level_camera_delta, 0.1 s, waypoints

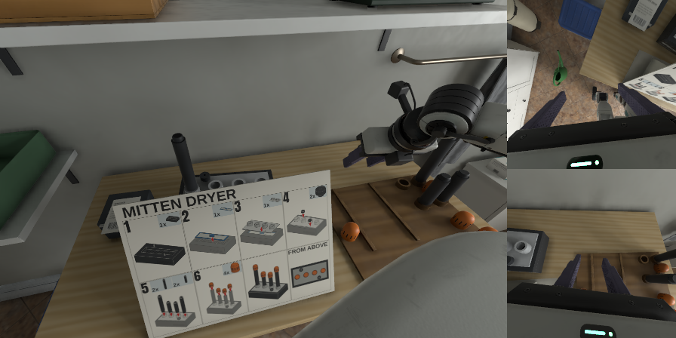R 277 365 432, -3 83 55, 100 0 5, 52. L -385 293 42, 0 100 0, 73 0 69, 128. Base. Head -32 42. Camera 569, 0 67 74, 100 0 0

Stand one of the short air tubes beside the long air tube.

R530504499501504500500 L501500500500502500500 B500500500
